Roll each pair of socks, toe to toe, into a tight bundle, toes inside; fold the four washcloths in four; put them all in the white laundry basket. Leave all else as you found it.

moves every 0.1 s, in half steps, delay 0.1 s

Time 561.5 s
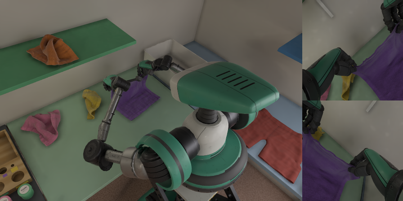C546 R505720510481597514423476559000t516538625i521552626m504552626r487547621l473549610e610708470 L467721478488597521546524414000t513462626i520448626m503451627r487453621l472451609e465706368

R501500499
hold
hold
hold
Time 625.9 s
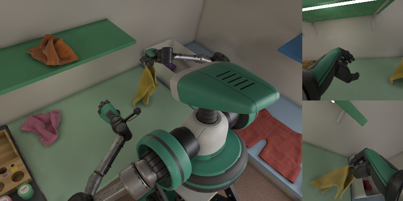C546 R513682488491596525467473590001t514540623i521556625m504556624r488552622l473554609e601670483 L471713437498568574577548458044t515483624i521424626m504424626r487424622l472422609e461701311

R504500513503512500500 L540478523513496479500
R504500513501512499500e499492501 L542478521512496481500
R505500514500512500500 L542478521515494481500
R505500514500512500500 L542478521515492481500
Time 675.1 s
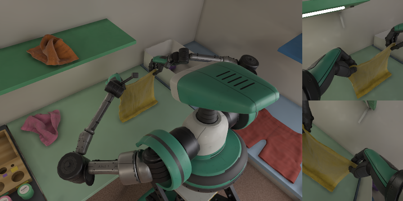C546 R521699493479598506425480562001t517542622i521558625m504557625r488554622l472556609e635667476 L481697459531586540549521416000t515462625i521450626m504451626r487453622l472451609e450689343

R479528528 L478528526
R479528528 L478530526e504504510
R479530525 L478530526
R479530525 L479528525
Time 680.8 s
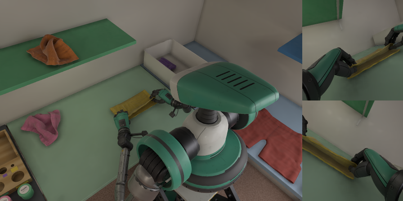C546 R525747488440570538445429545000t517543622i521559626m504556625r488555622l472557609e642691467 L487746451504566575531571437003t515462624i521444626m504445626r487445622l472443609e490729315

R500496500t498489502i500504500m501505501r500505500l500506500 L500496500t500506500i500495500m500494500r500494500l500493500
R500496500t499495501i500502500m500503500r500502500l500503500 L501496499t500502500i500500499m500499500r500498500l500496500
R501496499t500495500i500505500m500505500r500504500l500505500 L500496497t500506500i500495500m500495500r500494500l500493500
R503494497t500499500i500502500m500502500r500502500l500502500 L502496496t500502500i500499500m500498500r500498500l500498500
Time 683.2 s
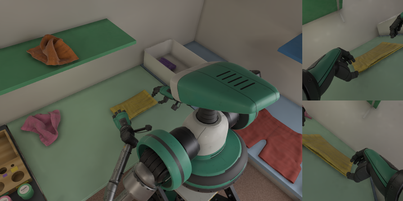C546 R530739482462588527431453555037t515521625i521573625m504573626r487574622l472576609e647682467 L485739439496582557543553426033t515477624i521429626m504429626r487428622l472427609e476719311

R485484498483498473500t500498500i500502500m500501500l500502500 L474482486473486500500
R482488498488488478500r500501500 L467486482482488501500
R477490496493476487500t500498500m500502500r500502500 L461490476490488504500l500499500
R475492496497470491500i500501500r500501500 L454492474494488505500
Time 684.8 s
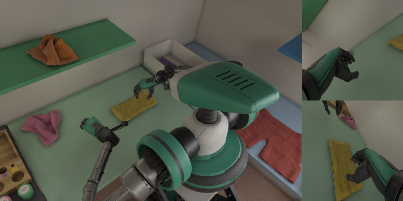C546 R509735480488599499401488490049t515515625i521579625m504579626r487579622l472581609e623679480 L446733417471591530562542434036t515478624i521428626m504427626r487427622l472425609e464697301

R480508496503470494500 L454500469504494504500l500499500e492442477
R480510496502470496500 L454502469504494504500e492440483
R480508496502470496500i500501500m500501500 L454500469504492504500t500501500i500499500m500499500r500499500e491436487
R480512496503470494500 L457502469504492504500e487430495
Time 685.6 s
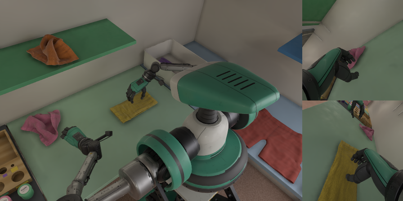C546 R500739478497600499415497448051t515514625i521580625m504580626r487580622l473582609e604683481 L427734403463587533565550442039t515480624i521426626m504426626r487426622l472424609e459668296

R485516498502472496500 L458502473504492504500
R489522497500482497500 L460506477504494507500
R493528498e485504498 L460510477504494507500
R497532500 L461510482507494507500
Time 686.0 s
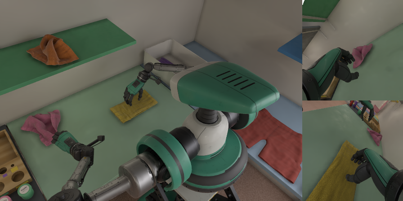C546 R498743477500600500425500434051t514513625i521580625m504580626r487581622l473582609e595685480 L418735398458584534565555447039t515481624i521426626m504426626r487426622l472423609e459661298

R500530500 L464508485507496507500
R501520499 L478506491
hold
hold
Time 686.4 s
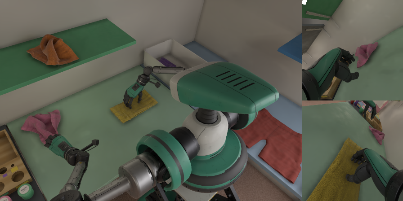C546 R497748477500600500425500434051t515513625i521580625m504580626r487581622l473582609e594686480 L411736395454581536564559450039t515481624i521426626m504426626r487426622l472423609e459662297

Rt501500500
Rm500500499
hold
Rm501500499 L500498500
hold
Rm500500501
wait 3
R500502500
hold
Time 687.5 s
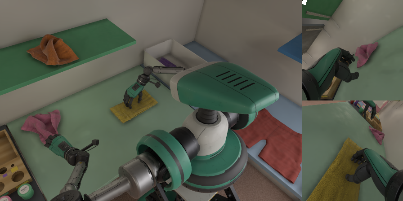C546 R497748477500600500425500434051t515513625i521580625m504580626r487581622l473582609e594686480 L412736395454581536564559450039t515481624i521426626m504426626r487426622l472423609e459662297

R500502500t500499500
R500502500
R500504500m500500499
Rt500503500i500498500m500499500r500495500l500496500
Rt500510499i500495500m500497500r500493500l500494500
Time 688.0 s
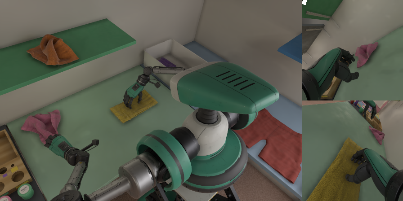C546 R497749477500600500425500434052t515513625i521580625m504580625r487581622l473582609e594687480 L412736395454581536564559450039t515481624i521426626m504426626r487426622l472423609e459662297

Rt501517497i500491499m500495499
Rt501518497i500490499m500494499r500496500l500496500
R500504500t501514497i499491498m500494499r500496500l500496500
Rt500504500i500495500r500495500l500495500
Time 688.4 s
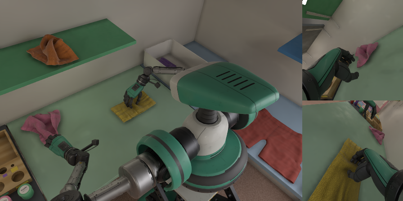C546 R497749477500600500425500434028t516530622i521571625m504574624r487574622l473576609e594687480 L412736395454581536564559450039t515481624i521426626m504426626r487426622l472423609e459662297

Rt500498501i500498500m500497500r500494500l500494500
Rt499496502m500498501r500495500l500495500
R503502500t499495501m500498501r500496500l500496500
R503504500t499496501
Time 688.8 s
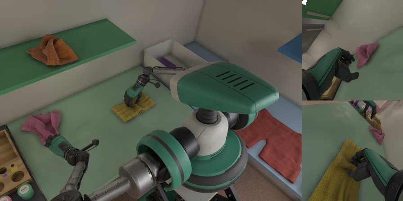C546 R497749477500600500425500434024t516530623i521569625m504571625r487567622l473569609e594687480 L412736395454581536564559450039t515481624i521426626m504426626r487426622l472423609e459662297

Rt500496501i500501500r500499500
Rt500495501i500503501m500502500r500503500l500503500
Rt500493501i500505501m500504500r500507500l500507500
Rt500493501r500508500l500508500
Rt500493501i500504501m500504501
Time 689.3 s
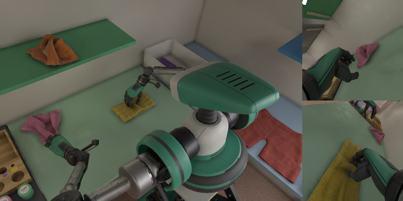C546 R497749477500600500425500434029t515526624i521570625m504571625r487569622l473571610e594687480 L412736395454581536564559450039t515481624i521426626m504426626r487426622l472423609e459662297

Rt500494501i500504500
Rt500497501i500501500m500499501r500499500l500499500
R500502500
Rt500501500m500499500r500496500l500496500
R501504501t500510498i500496499m500498499r500495500l500495500
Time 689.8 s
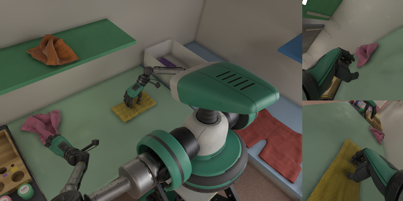C546 R497749477500600500425500434037t515521625i521573625m504573625r487573622l473575610e594687480 L412736395454581536564559450039t515481624i521426626m504426626r487426622l472423609e459662297

Rt501518496i500492499m500496499
Rt502523494i500489498m500495499
Rm500495499r500498500l500498500
Rt501511497i500492498m500495499r500496500l500497500
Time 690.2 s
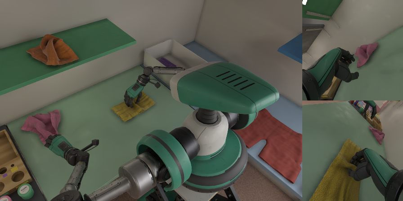C546 R497749478500600500425500434017t516536621i521566624m504569624r487568622l473570610e594687480 L412736395454581536564559450039t515481624i521426626m504426626r487426622l472423609e459662297

Rm500495499r500496500l500496500
R500504500t500506498i499493498l500496500
Rt500506498i499492499m500496500r500497500l500497500
Rt500505499i500493499m500497500l500498500
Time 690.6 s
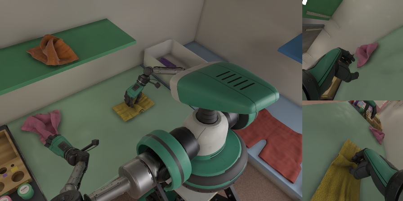C546 R497749478500600500425500434008t517542620i521564624m504565624r487564622l472566610e594687480 L412736395454581536564559450039t515481624i521426626m504426626r487426622l472423609e459662297

Rt500507498i500492499m500497500r500498500l500498500
Rt500509497i500491498m500496499r500498500l500498500
Rt500510496r500497500l500498500
Ri500490497m500495499l500498500
hold
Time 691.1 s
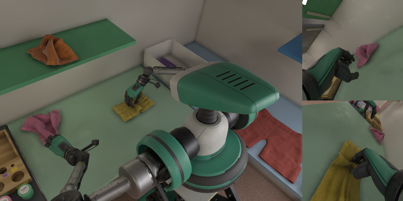C546 R497749477499600500425499434006t517541621i521563625m504563624r487560622l472563610e594687480 L412736395454581536564559450039t515481624i521426626m504426626r487426622l472423609e459662297

Rt500510496
R503502500t500511496i499490497r500499500l500499500
hold
R501504501
Ri500489497m501495499r500499500l500499500
hold
Rt501511496
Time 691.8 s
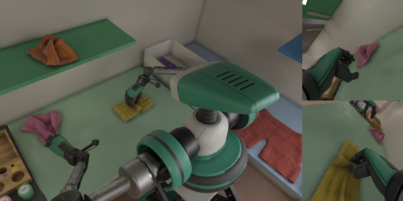C546 R497749478499600500425499434005t517542621i521562625m504561625r487558622l472560610e594687480 L412736395454581536564559450039t515481624i521426626m504426626r487426622l472423609e459662297

Rr500499500l500499500
Rt500512495
Ri499489496m500495498r500499500
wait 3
R500490500
R501482499
R501476499
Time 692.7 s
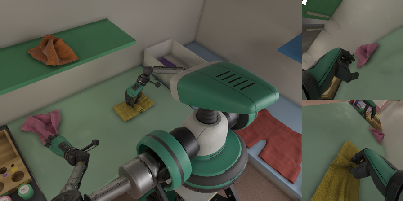C546 R497748477500600500425500434005t517542621i521562625m504561625r487558622l472559610e594687480 L412736395454581536564559450039t515481624i521426626m504426626r487426622l472423609e459662297

R501472501 L500498500
R500470500
R500472500
R500472500
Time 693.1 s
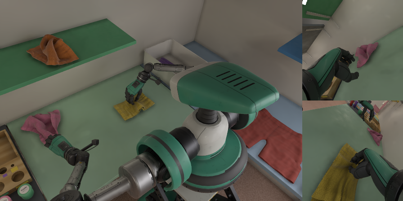C546 R497742477500600500425500434005t517542621i521562625m504561625r487558622l472559610e595685480 L412736395454581536564559450039t515481624i521426626m504426626r487426622l472423609e459662297

R500470500
R500470500
R500472500
R501472499
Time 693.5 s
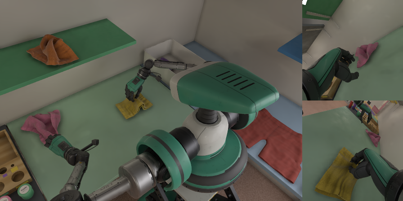C546 R497736478500600500425500434005t517542621i521562625m504561625r487558622l472559610e595682481 L411736395454581536564559450039t515481624i521426626m504426626r487426622l472423609e459662297

R501470499
R500470500e498480504
R500472500e500482503
R500482500
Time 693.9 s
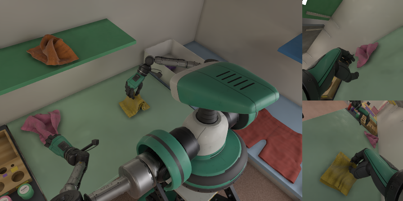C546 R497730478500600500425500434005t517542621i521562625m504561625r487558622l472559610e596680482 L411736395454581536564559450039t515481624i521426626m504426626r487426622l472423609e459662297

hold
hold
hold
R514478509501502499500
R528456518501504499500
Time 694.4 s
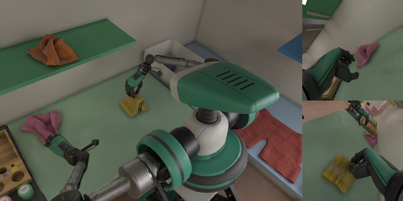C546 R498728478500600500425500434005t517542621i521562625m504561625r487558622l472559610e596679482 L411736395454581536564559450039t515481624i521426626m504426626r487426622l472423609e459662297

R533446521500504500500
R535446520500504500500
R533448521500504500500
R532448522500504500500
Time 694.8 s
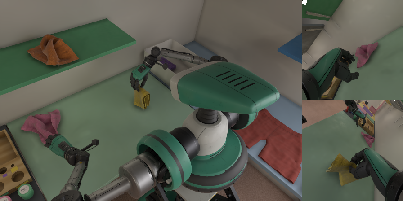C546 R505717482500600501422500437005t517542621i521562625m504561625r487558622l472559610e602675483 L412736395454581536564559450039t515481624i521426626m504426626r487426622l472423609e459662297

R533450524499510499500
R536452527499514499500e535476500
R536452530500516500500
R536454530500516500500
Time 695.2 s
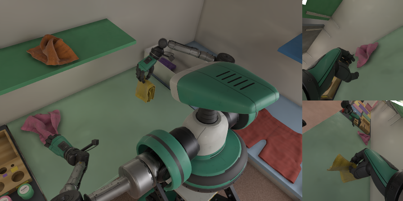C546 R512707488500600500418500443005t516542621i521562625m504561625r487558622l472559610e608671483 L411736395454581536564559450039t515481624i521426626m504426626r487426622l472423609e459662297

R534452528499516499500
R534452528499518499500
R536454530501518499500
R536454530501516499500
